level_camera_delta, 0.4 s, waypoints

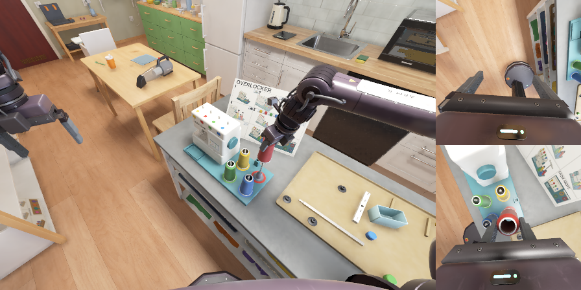R 188 482 423, -13 97 22, 87 0 50, 46. L -421 332 293, 1 100 -4, 92 1 38, 110. Base. Head -6 48. Camera 728, 0 75 66, 100 0 0

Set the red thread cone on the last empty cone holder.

R503577499502499501490 L501499499 B500500500
